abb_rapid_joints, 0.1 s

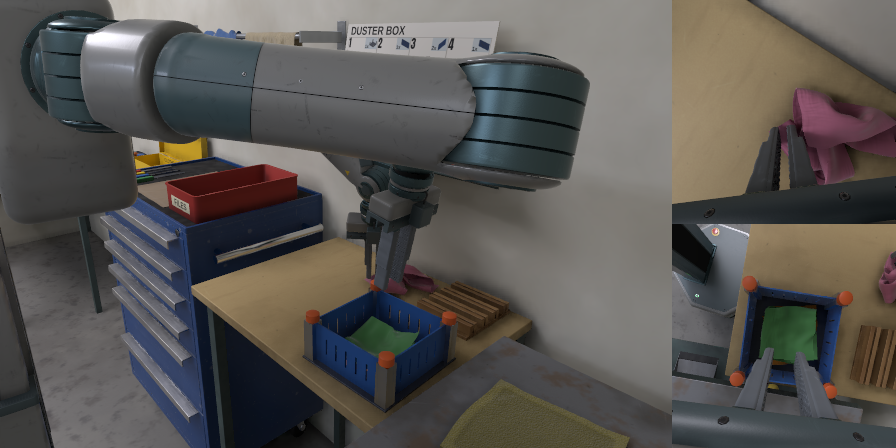R joints 86 60 -101 123 86 -71 -37, 483 -272 1038, -3 18 -98, 99 16 0, 29. L joints 83 -1 -126 66 -95 61 -58, 681 9 876, 16 18 -97, 75 -67 0, 10. Torso joints 873. Base. Camera -32 -847 1428, 54 77 -36, 82 -57 1
T_ROB_R: MoveAbsJ [86.1,60.3,-101.2,122.8,86.3,-70.6,-37.5], vmax, fine, tool0;
T_ROB_R: g_MoveTo 28.8;
T_ROB_L: MoveAbsJ [83.4,-1.1,-126.1,65.8,-95.2,61.2,-57.9], vmax, fine, tool0;
T_ROB_L: g_MoveTo 10.0;
Set_torso [873.2];
Set_base [0.0,0.0,0.0];

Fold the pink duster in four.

T_ROB_L: MoveAbsJ [83.3,-1.2,-126.1,65.6,-95.1,61.3,-58.1], vmax, fine, tool0;
T_ROB_L: g_MoveTo 17.0;
Set_base [-0.2,0.1,0.0];
